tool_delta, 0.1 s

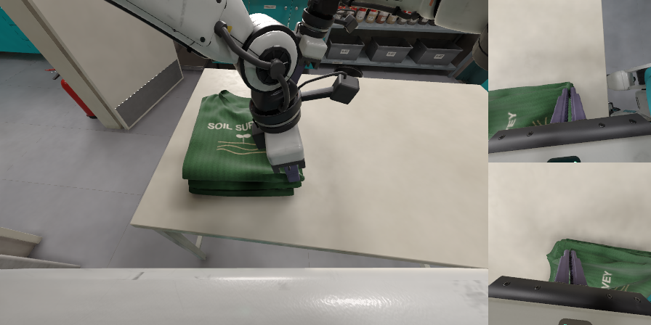R 126 324 479, -18 98 0, 1 0 -100, 4. L 107 332 204, 34 94 0, 0 0 -100, 7. Base. Head 0 55. Camera 1224, 0 82 57, 100 0 0

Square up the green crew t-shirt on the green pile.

R500499499500500500502 L501503500499500500498 B500500500
